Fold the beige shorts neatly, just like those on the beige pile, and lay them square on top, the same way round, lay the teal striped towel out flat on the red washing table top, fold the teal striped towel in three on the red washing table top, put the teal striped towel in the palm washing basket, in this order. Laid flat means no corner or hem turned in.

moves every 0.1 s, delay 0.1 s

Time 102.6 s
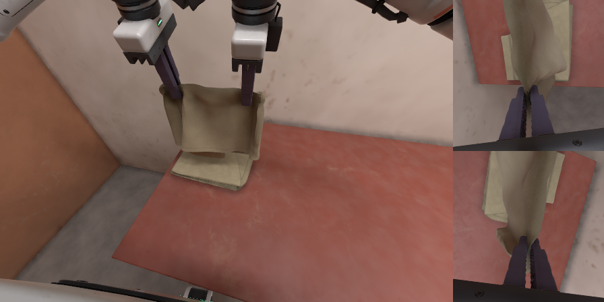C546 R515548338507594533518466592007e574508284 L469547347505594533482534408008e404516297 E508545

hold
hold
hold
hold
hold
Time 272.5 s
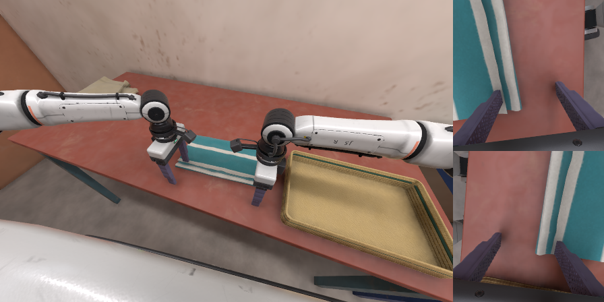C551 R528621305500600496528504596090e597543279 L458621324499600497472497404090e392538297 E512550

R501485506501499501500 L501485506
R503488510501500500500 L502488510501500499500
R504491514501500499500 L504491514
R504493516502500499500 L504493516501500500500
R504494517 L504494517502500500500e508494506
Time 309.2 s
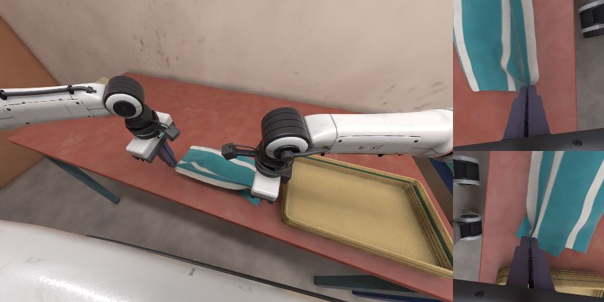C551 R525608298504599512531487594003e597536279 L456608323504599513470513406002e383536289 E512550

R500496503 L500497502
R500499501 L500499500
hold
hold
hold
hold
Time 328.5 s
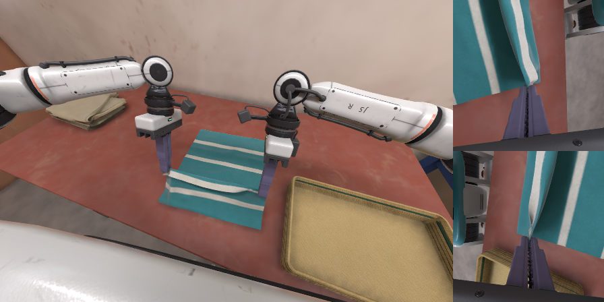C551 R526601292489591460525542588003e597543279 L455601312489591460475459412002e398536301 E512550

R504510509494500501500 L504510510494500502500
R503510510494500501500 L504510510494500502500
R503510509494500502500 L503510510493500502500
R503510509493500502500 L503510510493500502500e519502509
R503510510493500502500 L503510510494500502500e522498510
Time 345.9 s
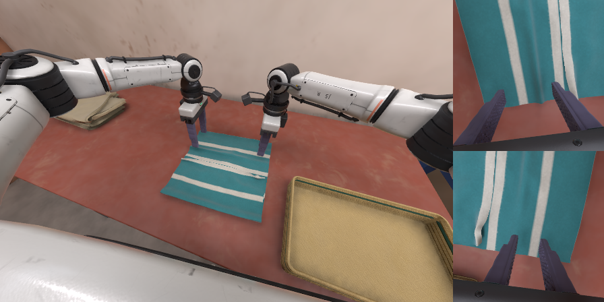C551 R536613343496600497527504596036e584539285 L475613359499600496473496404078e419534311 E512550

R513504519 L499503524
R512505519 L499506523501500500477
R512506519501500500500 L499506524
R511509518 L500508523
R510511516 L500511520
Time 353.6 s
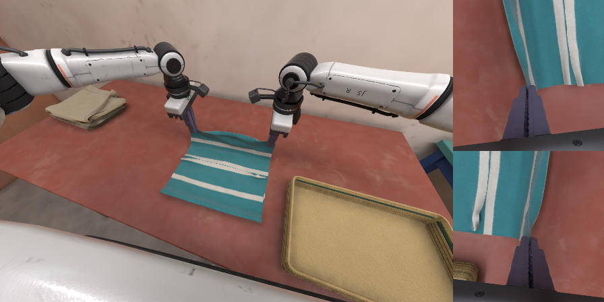C551 R541603340503599516527484595002e594532280 L469603360505599516472516405002e406530306 E512550

R497491490503501499500 L497491490503500499500
R498494493502500499500 L498494493502500499500
R499497496 L499498496
hold
hold
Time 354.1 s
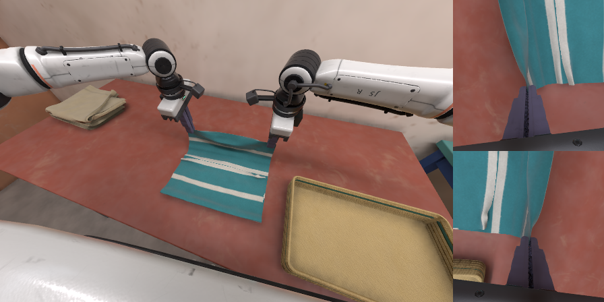C551 R540599336506598520528479594002e597529278 L468600356506598519472520406002e400528303 E512550

hold
hold
L500500500501500500500
B499500500
B491500500
B476500500
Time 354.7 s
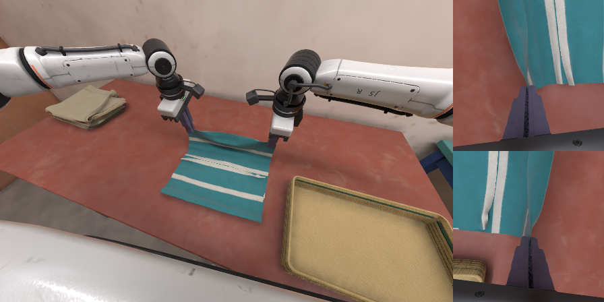C551 R540600336505598520528480594002e597529278 L468600355506598520472521406002e400528303 E512550

B461500500
B453500499
B453500499
B462500500
B476500500
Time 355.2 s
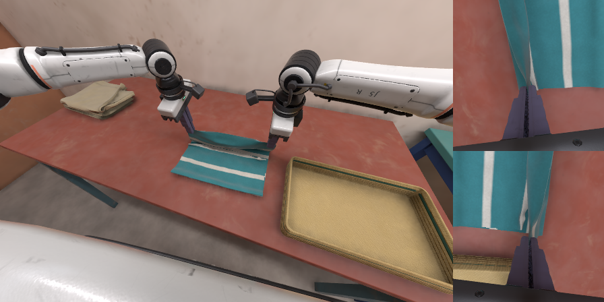C551 R540599336506598520528479594002e597529279 L468600356506598520472521406002e400528303 E512550

hold
hold
B500500500
hold
hold
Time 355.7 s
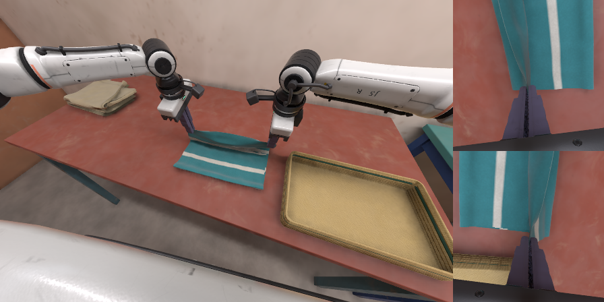C551 R540600336505598520528480594002e597529278 L468600355506598520472520406002e400528302 E512550

hold
hold
hold
hold
R498502498503500499500 L498502499503500499500
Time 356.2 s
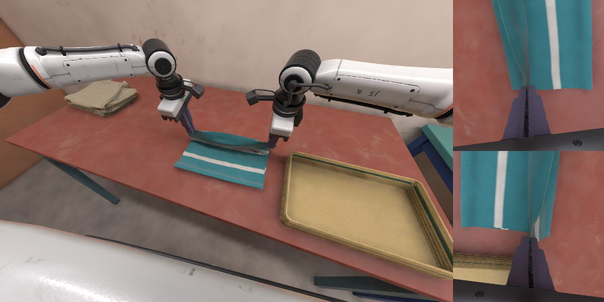C551 R540600336505598520528479594002e597529278 L468600356506598520472521406002e400528303 E512550

R496504496505500498500 L496504497505500499500
R493506494508500498500 L493506495508500498500
R491508492510500497500 L492508494510500497500
R491509491511500496500 L492509493511500496500
R492509491512500497500 L493509493511500496500
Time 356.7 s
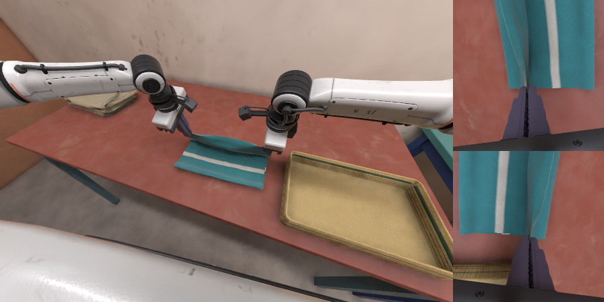C551 R537603333510594533527465590002e597529278 L465603353510594533473535410002e393530298 E512550

R494509491511500497500 L495509493512500497500
R496509491511500497500 L496508492512500497500
R497509490511500497500 L497509491511500497500
R497510489511500496500 L497510490510500497500
R497510489511500496500 L497510490511500497500
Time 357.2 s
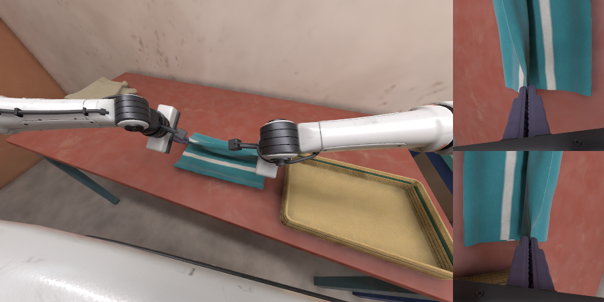C551 R534608328515583553524445580002e595531279 L463608349515584553476555420002e383536289 E512550

R497510490511500497500 L497510489511500497500
R497510490511500497500 L497510490511500497500
R498510490511500496500 L498510491512500497500
R498510491511500496500 L498510491512501497500
R497510491511500497500 L497509491511501497500
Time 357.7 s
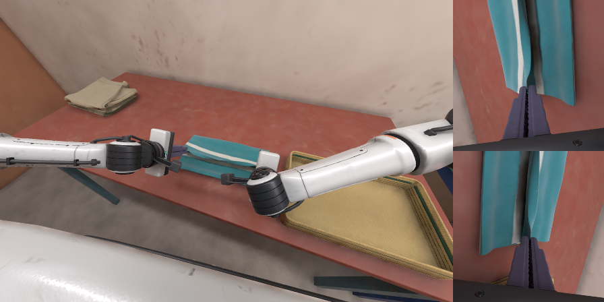C551 R532613322521569569519428566002e588537283 L461614343520569569480572434002e378543282 E512550

R498508493509500498500e481508506 L498507493509500497500
R499505496506500498500e483501505 L499504496507500498500e499506497
R500502498503500499500e490500503 L500502498504500499500e501502500
Re497501501
hold
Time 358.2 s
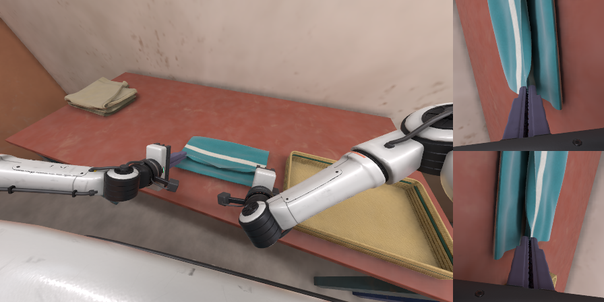C551 R532616319523559578517419556002e580541286 L460616340523559577483581443002e376547279 E512550

hold
hold
R500500500500500500511 L500500501500500500511
hold
hold
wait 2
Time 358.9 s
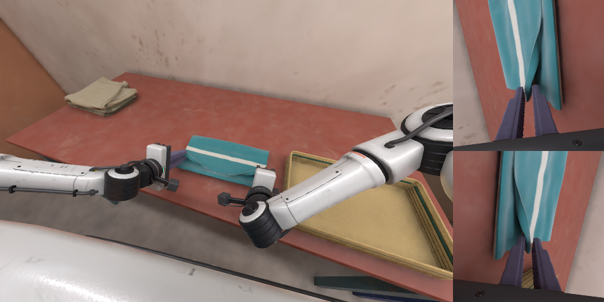C551 R532616319523559577517419557013e580541286 L460616340523559577483581443013e376547279 E512550

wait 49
R499500499 L499500498
R499499497499500500500 L499499496498500500500
R498499493497500501500 L498499494497500501500
R497499490495500501500 L498499492496500502500
R497499489494500501500 L497499489494500502500
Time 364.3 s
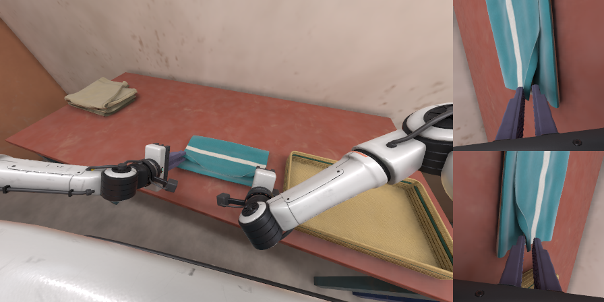C551 R531616317522562575518421559013e580541286 L460616338522562575482579441013e376546278 E512550

R497498489493500502500 L497498489493500502500
R497498489492500502500 L497498489492500502500
R498498490491500502500 L498498489491500502500
R498498491491501503500 L498498491491500503500
R498498494491500503500 L498498494491500503500
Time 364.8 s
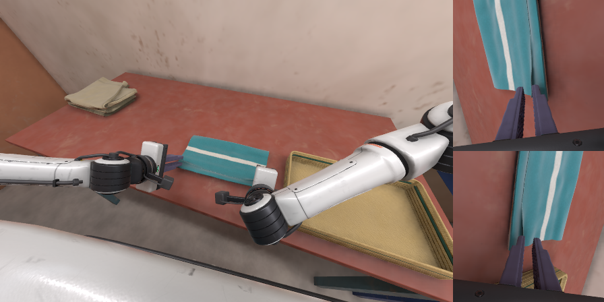C551 R529615311520573565520432570013e583539285 L458615332520573565479568430013e374543276 E512550

R499498496491500502500 L499497497491500502500
R500497497491500502500 L499497498491500502500
R499496498491500503500 L499497498491500503500
R499495498492500503500 L500496497492500503500
R500495498492500503500 L500495497492500503500
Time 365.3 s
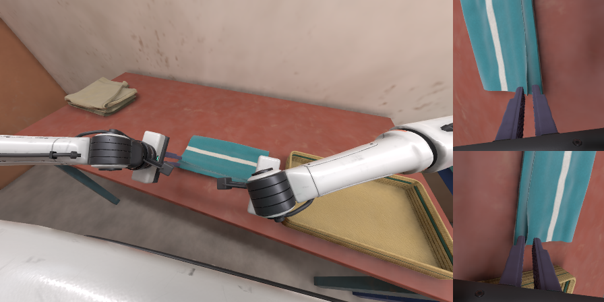C551 R529613309516584552524446581013e589536283 L458613330516584552476554419013e375540278 E512550

R500494498491500503500 L499494498491500503500
R500493498491500502500 L499493498491500503500
R499493498491500502500 L500492498491500502500
R499494497492500502500 L500493498492500502500e506491507
R500495498494500502500 L499495498494500502500e505492506
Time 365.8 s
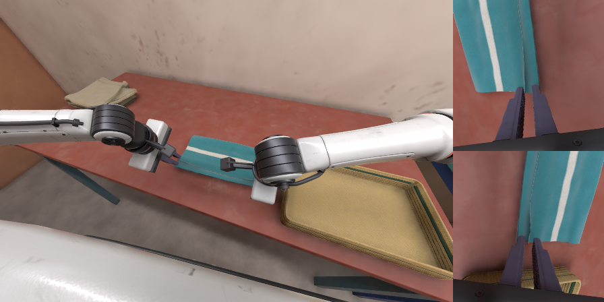C551 R528610308511592537526462589013e594533280 L457610329511592537473539412013e378537283 E512550

R500496499 L499497499
R500498500499500500500 L500499499499500500500
hold
hold
hold
R500501503498500501540 L501500503498500501540
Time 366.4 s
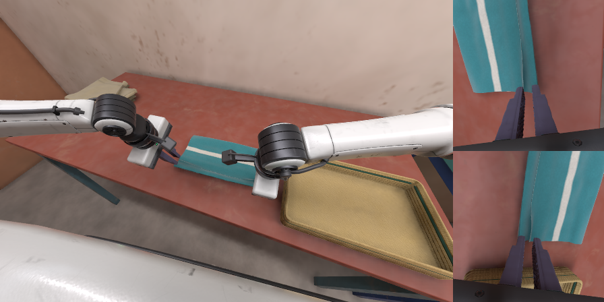C551 R528608307510594533526466590013e595532279 L457608328510594533473534410013e379535284 E512550

R501501506497501501540 L503500506496500501540
R501500509495501502540 L506500509495500502540
R501500512493500502540 L507500511494500502540
R501501513492500502540 L508500512492500502540
R500501513492501503525 L508500511491500503540
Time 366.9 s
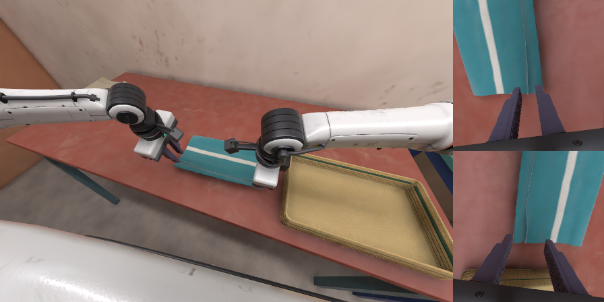C551 R529608311508596525528474592063e596533279 L459609332508596526472527408035e384533290 E512550

R500500512492501503500 L507500510491500503535
R501500511491500503500 L507500510492500503500
R500501511492500503500 L508501511493500502500
R499503511494501502500 L508503511494501502500
R499506510495501501500 L507506510495501502500
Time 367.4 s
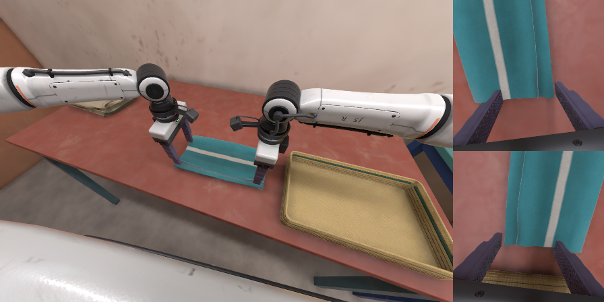C551 R529609318502600509530491595088e595535280 L464609338502600509471509405088e395532299 E512550

R499508509495500501500 L506508509495500501500
R499508507496500501500 L505508507496500501500
R500507504498500501500 L503507504497500501500
R500504501499500501500 L501504502
hold
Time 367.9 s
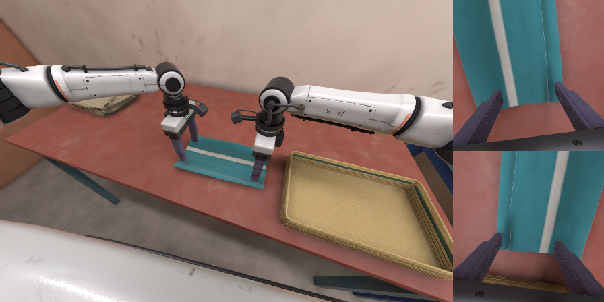C551 R528613322500600500530500595088e591538282 L467613342500600500470500405088e403534304 E512550

hold
hold
R500500501
hold
hold
hold
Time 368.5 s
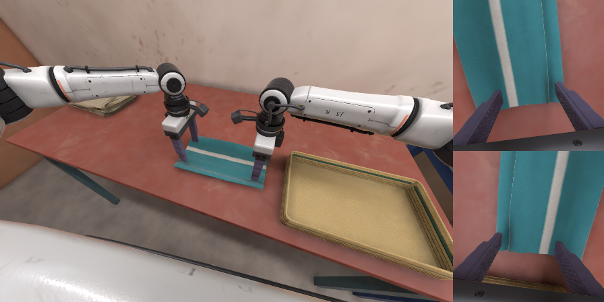C551 R528613322500600500530500595088e591538282 L467613342500600500470500405088e403534305 E512550

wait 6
R500500502 L501501502
R501501504 L502502504
R502503507 L503503507
R502504509 L503503509
R502505510 L503504509500501500500e506500503
R503505509 L503505508e506500503
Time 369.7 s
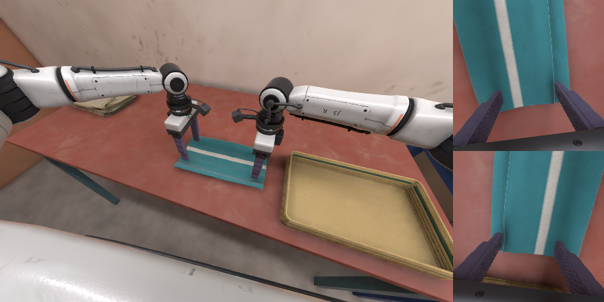C551 R529614325500600500530500595088e590539282 L468614345500600500470500405088e405535306 E512550

R502506507 L502506507e506500503
R501508504 L501509505
R500510501 L501510502
R500510500 L500510499
R499509497 L499509496
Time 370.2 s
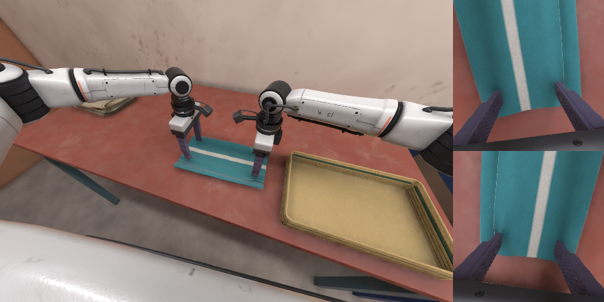C551 R530618328500600500530500595088e589541283 L469618348500600500469499405088e408536307 E512550

R498508494 L498508494
R498505494 L498505495
R498502495 L499502496
L500501497
hold
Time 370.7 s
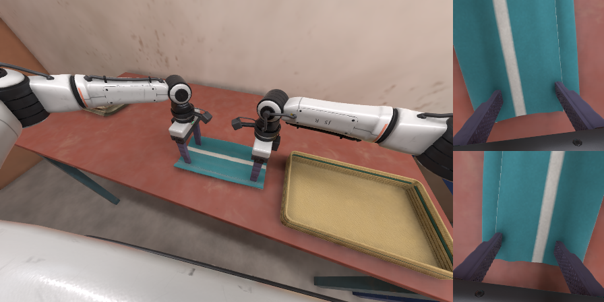C551 R529621326500600500530500595088e589543282 L468622346500600500469500405088e407537307 E512550

hold
hold
R500501500
R500503500 L500502500
R500504500 L500504500
R500504500 L500504500
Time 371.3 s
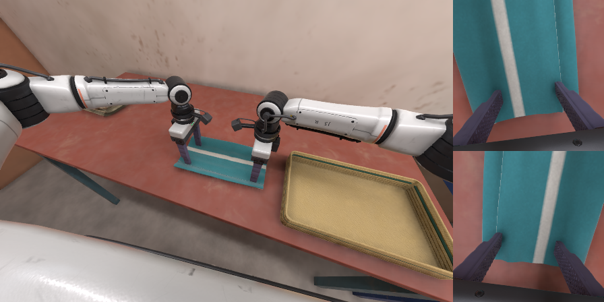C551 R529622326500600500530500595088e589543282 L468622345500600500469500405088e407537307 E512550

R500504500 L500504500
R500504500 L500504500
R500505500 L499504500
R500506500 L499504500500500500497
R500505500 L500505500500500500509
hold
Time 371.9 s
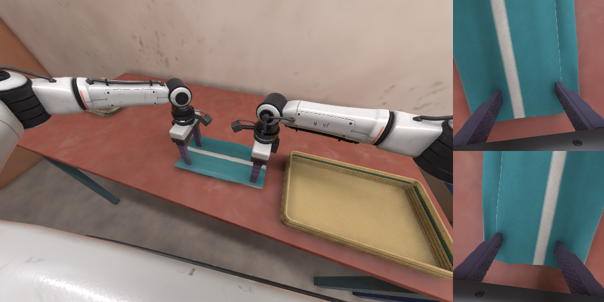C551 R529623326500600500530500595088e589544283 L468623346500600500469500405088e407538307 E512550

L500504500
hold
R500504500
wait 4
R500504500500500500490 L499504499500500500490
R500505500500500500490 L499504499500500500490
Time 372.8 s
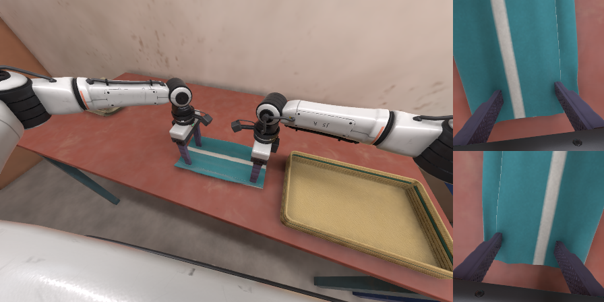C551 R529623326500600500530500595088e589544283 L468623346500600500469500405087e407538307 E512550

R500505500500500500490 L499504500500500500490
R500504500 L499504500500500500490
L499504500500500500490
R500505500500500500490
hold
